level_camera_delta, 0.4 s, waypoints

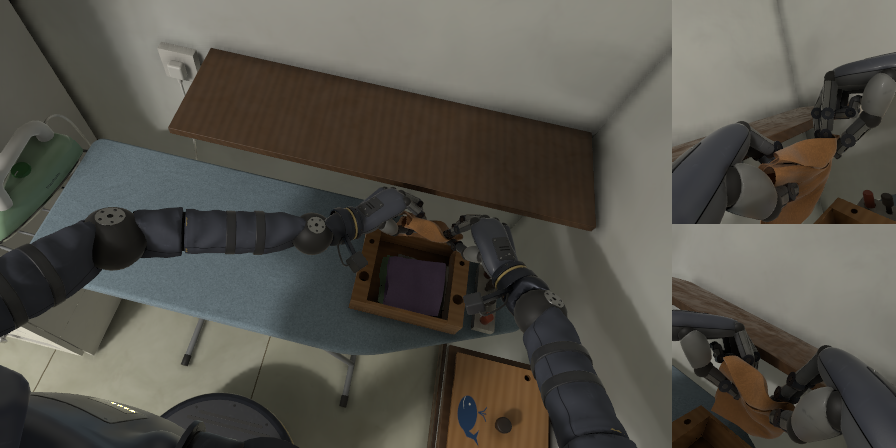R 266 739 375, -32 82 47, -3 -51 86, 0, tips 14 36 125, 23 49 125, 6 49 126, -10 43 56, -22 41 51. L 208 764 410, 73 68 4, -52 60 -61, 0, tips 16 -39 123, 26 -53 126, 6 -52 124, -10 -43 56, -22 -42 51. Base. Camera 1833, 6 88 47, 100 -7 0

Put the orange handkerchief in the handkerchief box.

R501569500501500500500t504532485i496485493m498485491r500500500l500500500 L500570500t502475488i494514494m499510495r500500500l500500500 B500500500
